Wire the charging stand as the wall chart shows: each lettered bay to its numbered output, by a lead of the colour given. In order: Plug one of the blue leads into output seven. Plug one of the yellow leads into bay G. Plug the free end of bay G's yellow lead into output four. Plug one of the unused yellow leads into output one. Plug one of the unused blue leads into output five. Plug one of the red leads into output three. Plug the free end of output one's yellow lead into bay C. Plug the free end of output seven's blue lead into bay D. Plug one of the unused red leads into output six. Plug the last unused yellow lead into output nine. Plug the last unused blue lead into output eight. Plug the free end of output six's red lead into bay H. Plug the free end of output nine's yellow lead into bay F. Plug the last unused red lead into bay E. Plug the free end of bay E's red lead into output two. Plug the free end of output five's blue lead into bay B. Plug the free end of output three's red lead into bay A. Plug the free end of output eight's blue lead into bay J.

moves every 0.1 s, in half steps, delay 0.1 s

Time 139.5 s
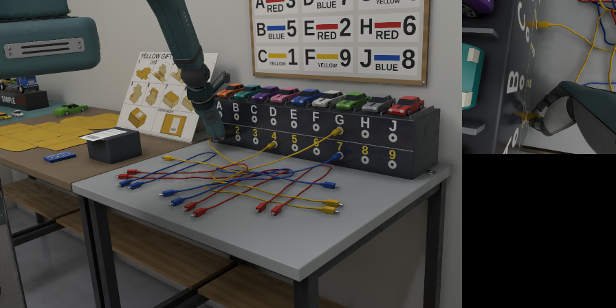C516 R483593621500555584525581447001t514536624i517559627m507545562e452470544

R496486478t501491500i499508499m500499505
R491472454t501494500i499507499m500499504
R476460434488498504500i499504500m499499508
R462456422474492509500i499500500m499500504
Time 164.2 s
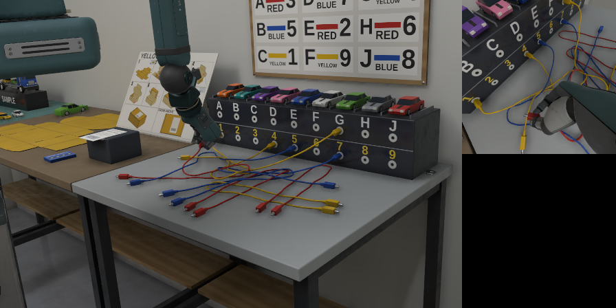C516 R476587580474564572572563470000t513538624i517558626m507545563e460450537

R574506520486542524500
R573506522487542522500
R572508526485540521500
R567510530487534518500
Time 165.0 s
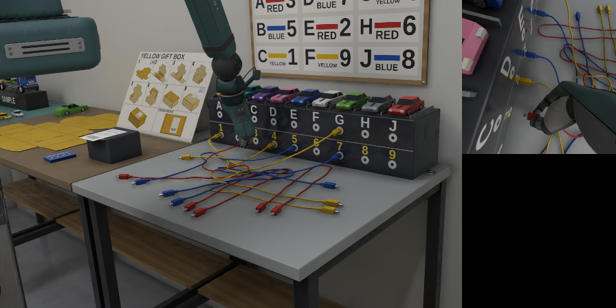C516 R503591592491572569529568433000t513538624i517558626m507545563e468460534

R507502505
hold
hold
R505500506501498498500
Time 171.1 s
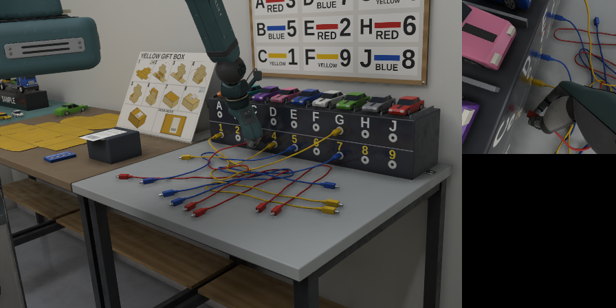C516 R506593595487569572544569442000t517538624i515560626m507545563e469463534

R498498496510478482500
R500498497506486487500
Rt499513495
R500500500
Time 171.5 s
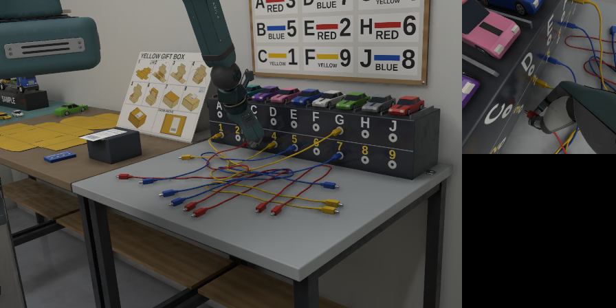C516 R505592594484566574559566454000t516538624i515560626m507545563e469462534

hold
hold
hold
R500500500497504505500t501520492i504479491
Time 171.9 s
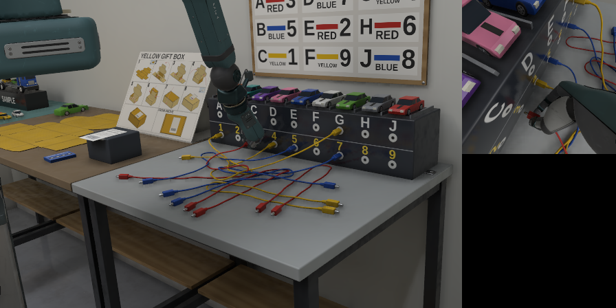C516 R505592594484565574560566455000t515538624i515559626m507545563e469462534

R502498501494510508500t502526489i505474488
R502498504492512511500i505473488
R502498504493512510500t503526488
R502498504495508507500
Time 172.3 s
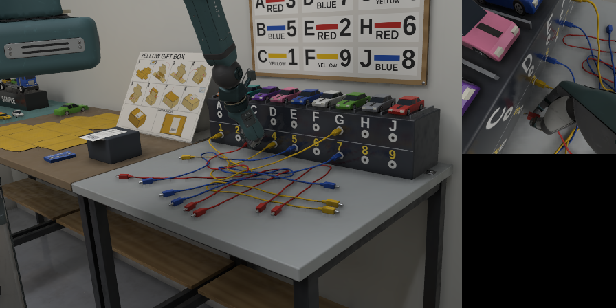C516 R505592594484567573554567449000t513538624i516559626m507545563e469462534

R505500503
R508500506
R509500509499502502500
R508498510497506505500t507525489
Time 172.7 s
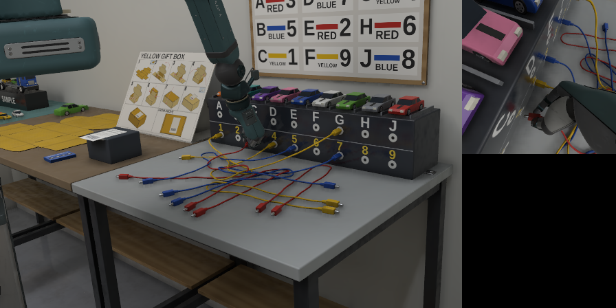C516 R506592595485568572550568446000t511539623i516559626m507545563e469463534

R506498509494510508500
R505498506495510507500
hold
R502498504t509525489
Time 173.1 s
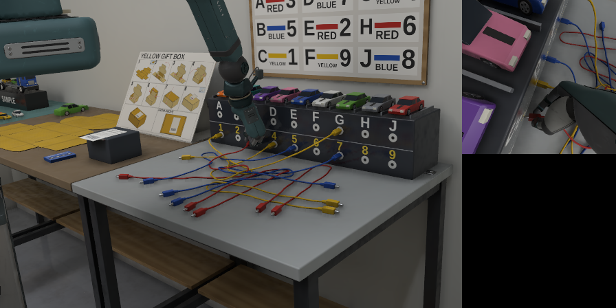C516 R507592597486570570545568442000t510540623i517559626m507545563e469464534

hold
R500498503t511523490i504475489
R498500499t510520492i503478491
R496502495t510518493i503480492
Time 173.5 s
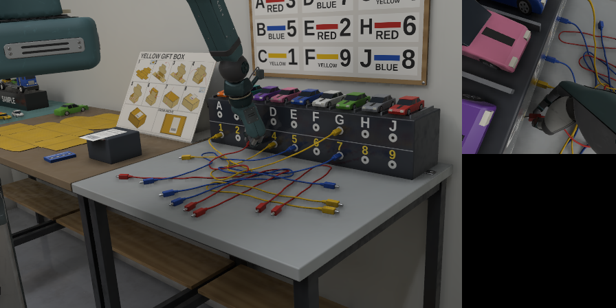C516 R507592597486570570543568441000t509540623i516559626m507545563e469464534

R496504492t509517494i503482493
R494502491t507517494i502483494
R495500494t504516494i502484494
R493498493t502516494
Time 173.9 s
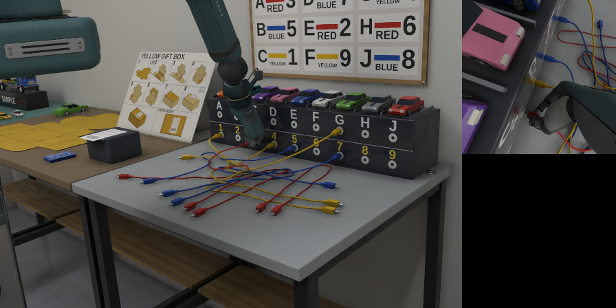C516 R506593595486570571544568441000t516538624i516559626m507545563e469464534

Ri503485495
Rt501515495
hold
hold
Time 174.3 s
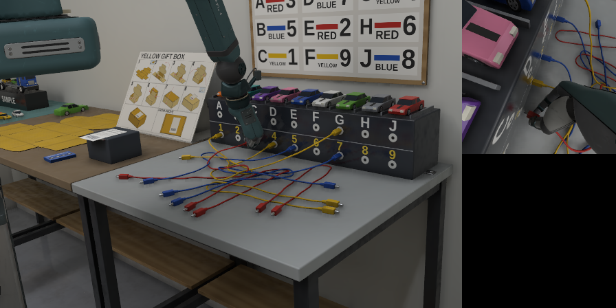C516 R506592594486569571544568441000t516538624i516559626m507545563e469463534

R495498494503484492500
R491496489506468485500t502521491i503479491
R487494484507462480500t503526488i504474488
R488494486506462477500i503473488
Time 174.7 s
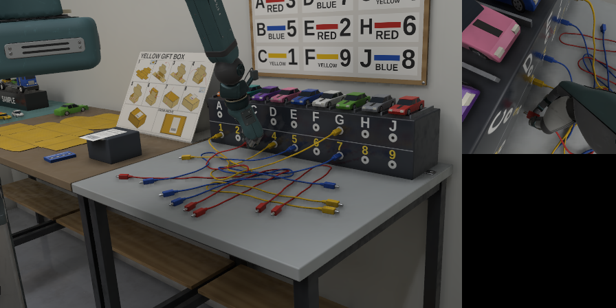C516 R504592593482569570553567448000t515538624i517559626m507545563e469462534

R486496488506462477500t504526488
R485496490504462476500
R482494490504464476500
R481494492503464475500
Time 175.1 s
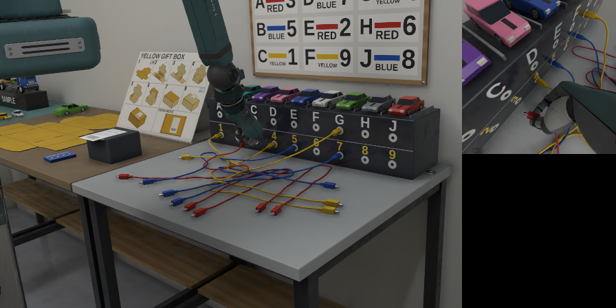C516 R502591591475570567575558468000t514539624i517559626m507545563e469459533

R482494495503464475500
R480496498501464474500
R478496499501464474500
R478498499501466474500
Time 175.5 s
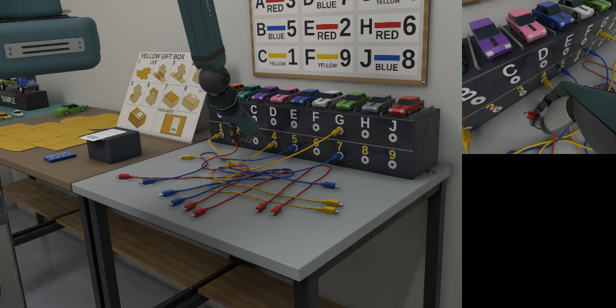C516 R498590589471574561590543490000t514539624i517559626m507545563e468458533

R480496501500466473500
R477498501500466473500
R479498502501466471500
R477500501501468471500
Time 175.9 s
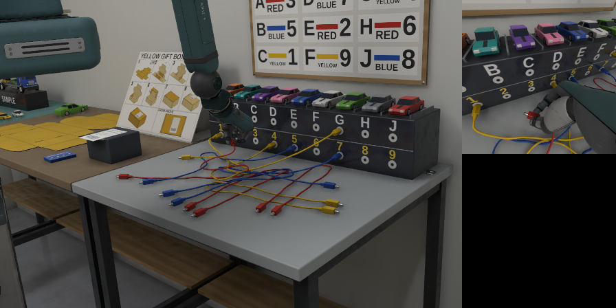C516 R494589589472580554596525513000t514539624i517559626m507545563e467458534

R480504501499468470500
R483510500499470470500
R487518498499480480500
R492524497500492490500
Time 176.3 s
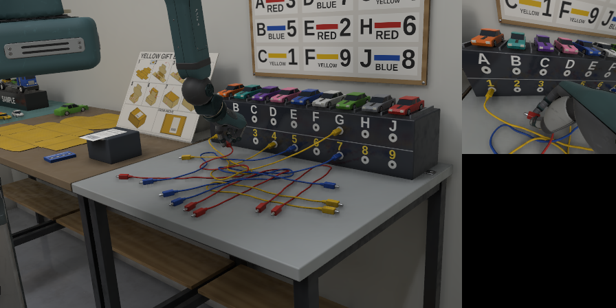C516 R490591588478585547594504535000t514539624i517559626m507545563e466460536

R498518499
hold
hold
R500498500500500500500
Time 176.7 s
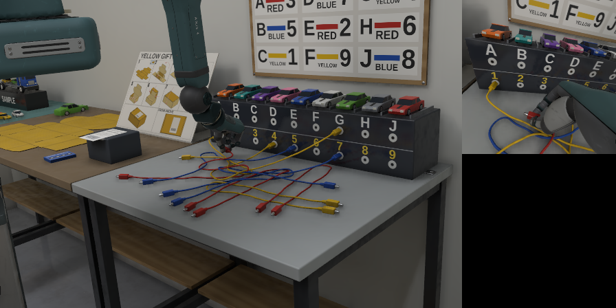C516 R490594588480586546592500539000t514539624i517559626m507545563e466464536

R500500500t504523490i503476489
R501506498t504518493i502480492
R501512496t504515495i501484494
R501514496t503512496i500486495
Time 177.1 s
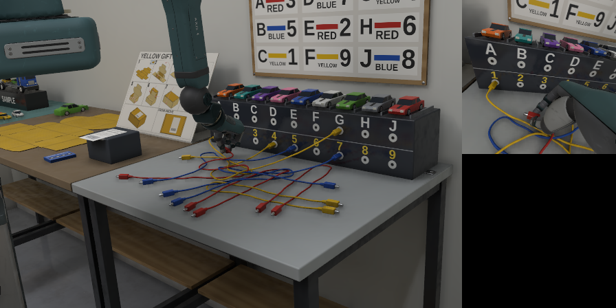C516 R490595588480586546592500539000t514539624i516559626m507545563e466464536

R501516496t503511496i502488496
R502516494500502500500t501509497
R502514494t501508498i502490497
R502508497t500508498
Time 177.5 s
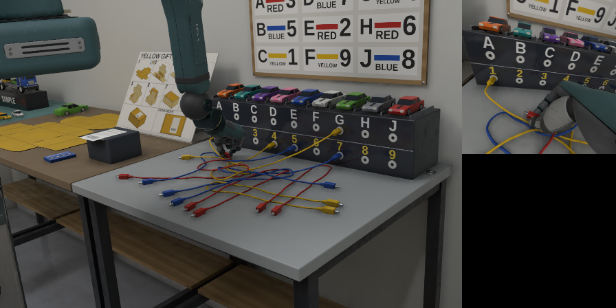C516 R490598587480586546592500538000t515538624i516559626m507545563e466467536

R501508498t500507498i501491497
Rm500500501
Ri501492498
Rm500500502
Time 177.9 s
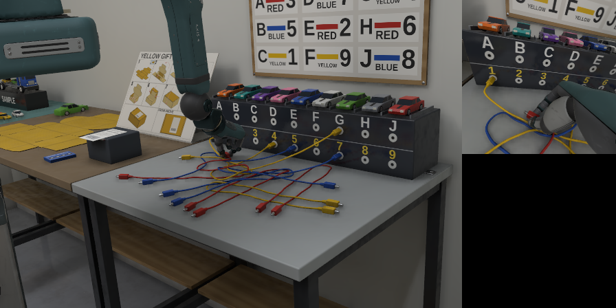C516 R490598587481586547592500538000t516537625i516559626m507545563e466467536

Rt499506498i501493498
R500506500t499501499i500497499m500499503
R500500500t498495500i499503499m500498505
R500486500t498492500i499506499m500499508
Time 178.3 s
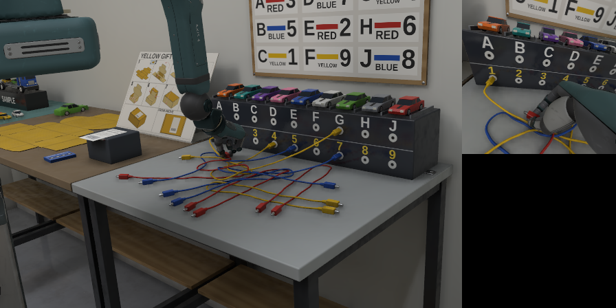C516 R490598587481586547592500538000t517537624i516559626m507544565e466467536

R500472500t498491500i499506499
R500464500t499494500m499501504
R498464499t500498500
R500464500m500500501
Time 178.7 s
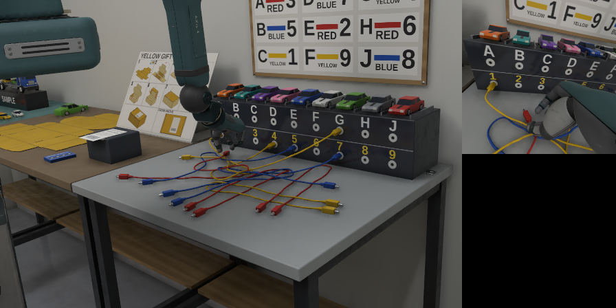C516 R490592587481586547592500538012t515528624i515565625m506544573e466463536

R500468500
R500482500i500500501
hold
Ri500499500
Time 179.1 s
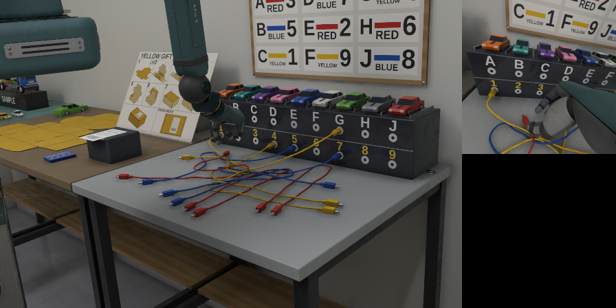C516 R490587587481586547592500538012t515528624i515566625m507543574e466457535

hold
R497502505497498500500t500505500i500494500
R490508518489494505500
R484514530480488508500t500505500i501495500
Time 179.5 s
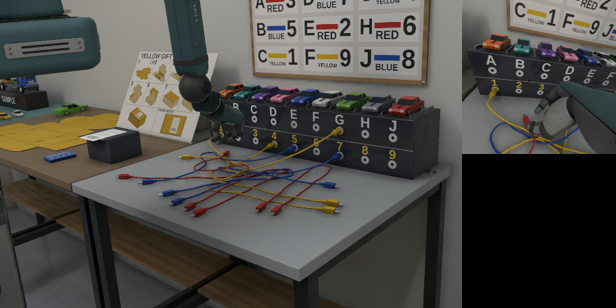C516 R490588587480587545592501539008t515530624i515563626m507543574e466457535

R481520538474484509500t500505500i501495500
R482526536474486509500t500505500
R487530525481490506500t500503499i500496499
R494530513490494503500t500502500i500498500
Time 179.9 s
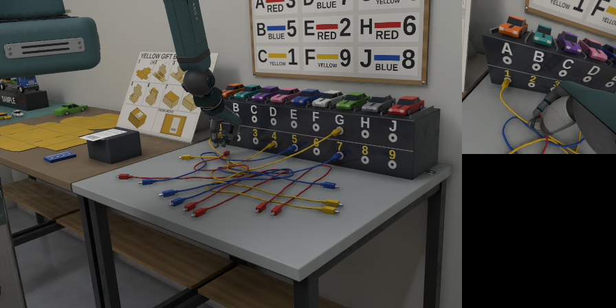C516 R485593594471592528588514546000t515536625i516557626m507543574e462458537

R498526503
R498520499
hold
hold
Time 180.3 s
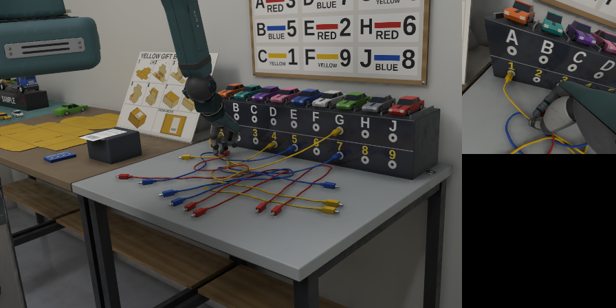C516 R485597595470592525587516547000t515537624i516556626m507543574e462463539

R509502494500502500500
R520502489500504500500i500501500
R524502487500506500500i500502500
R522498489
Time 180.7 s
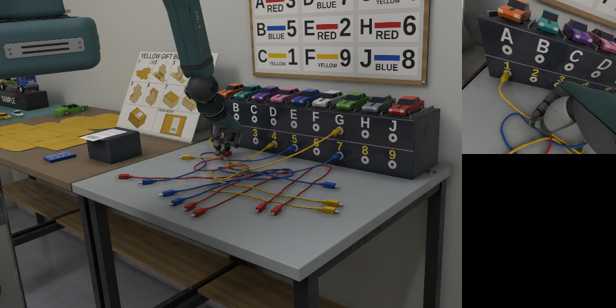C516 R487598594470592525587516546000t515537625i516555626m507543574e463463538

R512476494i499503500
R504452498
R501444498i499500500
R503454500i500499500
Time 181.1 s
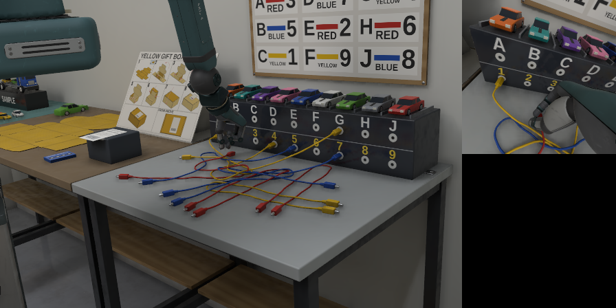C516 R489591592471592526588515544000t515537625i516557625m507543574e464459537

R503474500i500499500
R500490500499502502500
hold
R500500500500500500500
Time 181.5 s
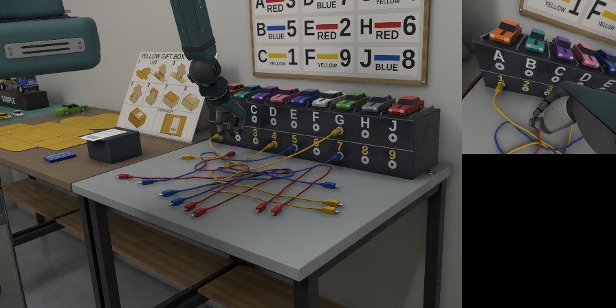C516 R490587592471592526588516544000t515537625i516556625m507543574e463453535

hold
R500498500500496497500t500494500i499506500
R499490502496480488500t500483500i499517500
R499480502493462475500
R499476502491452467500
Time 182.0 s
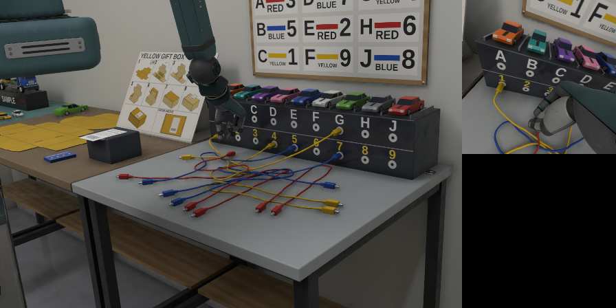C516 R490586592473593523586513548006t515532625i515562625m507543574e463452535

R497474500491450464500
R496474502491452464500
R497476500491454464500
R498478499489454463500
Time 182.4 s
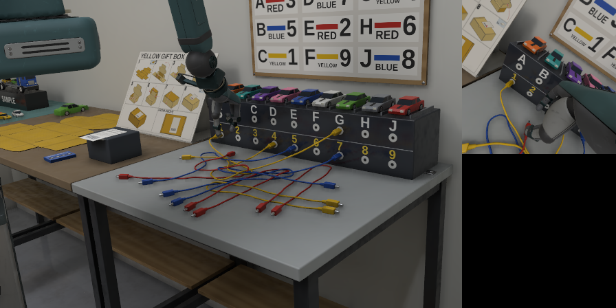C516 R490581592491599510567498575023t515521625i515573625m507543574e462448535

R500484497488454462500
R501498496489454460500
R501512496489456460500
R498524496489456460500
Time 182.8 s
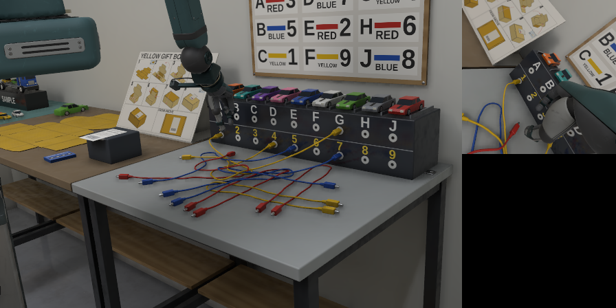C516 R491578591516599504537491593023t515520625i515573625m507543574e460446535

R497526498489456460500
R495526497488456458500
R497526498490458459500
R497534498490464461500
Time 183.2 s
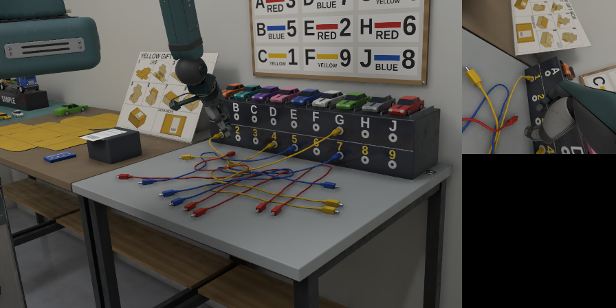C516 R492583591542590505504493600023t515520625i515573625m507543574e460451537

R497538498491470467500
R498526499494482481500
hold
hold
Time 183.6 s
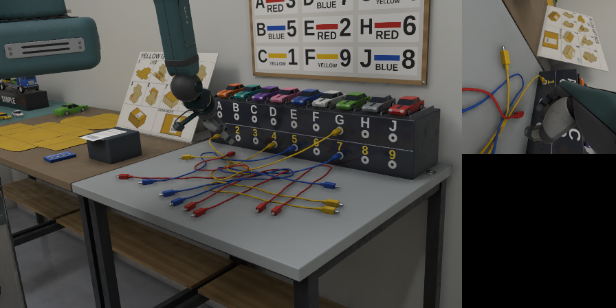C516 R492588591559580511482500598023t515520625i515573625m507543574e459459539

hold
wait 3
R497500500
hold
hold
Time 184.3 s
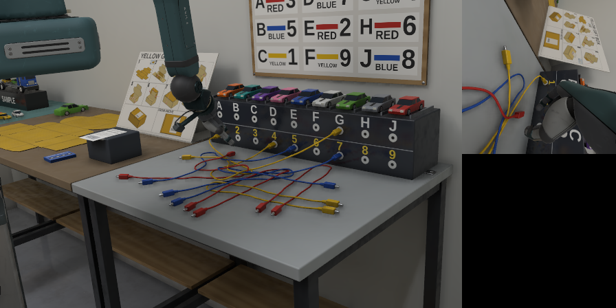C516 R492589591560579511481501598023t515520625i515573625m507543574e459459539

R500500500501500498500
hold
R501510498
R500526500
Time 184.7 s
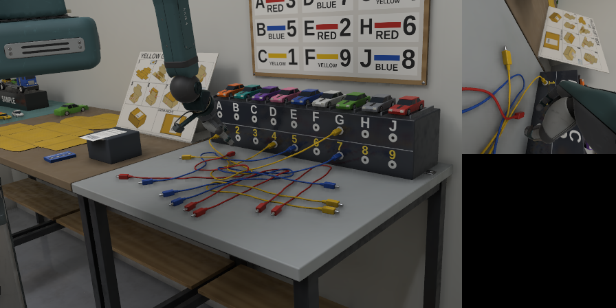C516 R492589591560579511481500598023t515520625i515573625m507543574e459459539

R502538501
R500536500
R500530500
R498522499
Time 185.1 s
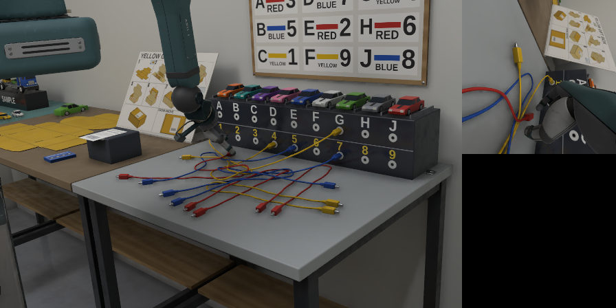C516 R492596591560579511481500598023t515520625i515573625m507543574e460465540

R498516499
R500508500
hold
R500504500
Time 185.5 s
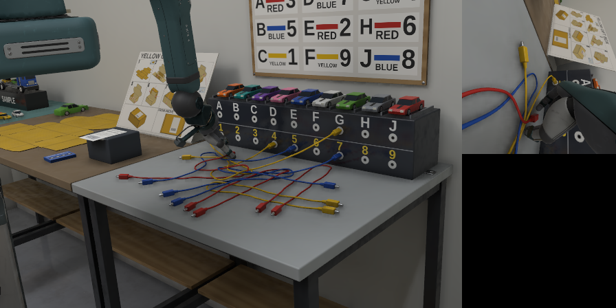C516 R492598591560579511481500598023t514520624i515573625m507543574e460468540

hold
Rt501507500i500495500
hold
hold
Rt501506500i500494500
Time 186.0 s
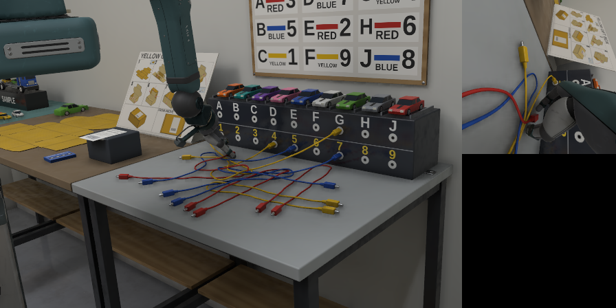C516 R492598591560579511481500598018t514524625i514571626m507543574e460468540

Rt502506500i501494500
Rt501506500i501493500
Rt501506500i501492500
Rt501506499i501492499
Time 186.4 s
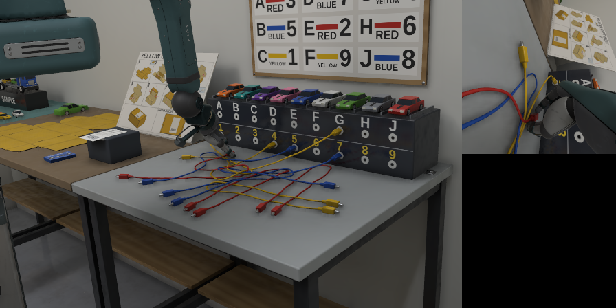C516 R492598591560579512481500598012t514529625i514568626m507543574e460468540

Rt501506499i501491499
Rt501505500i502490499
Rt500499500i501491499
Rt500503499i501491498
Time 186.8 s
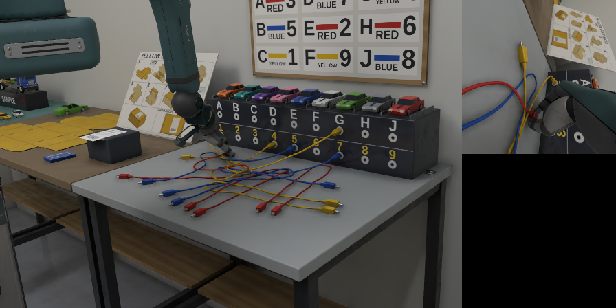C516 R492598591560579512481500598003t515535625i515563627m507543574e460468540

Rt502513495i503484494m500500497
Rt503523490i505476489
Rt503524490i505476489m500500497
R501506496i505475489m500500497
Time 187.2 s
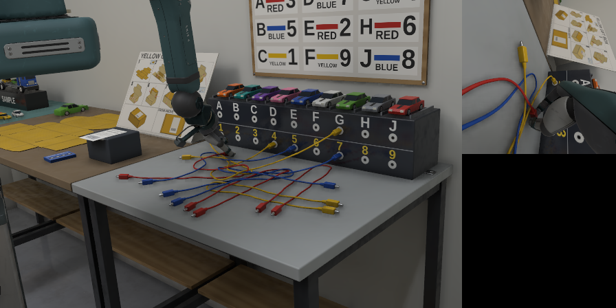C516 R492598591560579512481500598000t516538623i516559625m507544572e460468540

R501496496m500500497
R502478497m500500497
R510456500t501519493i504478491m500500497
R522442501500502500500t501511496i503486495m500500497
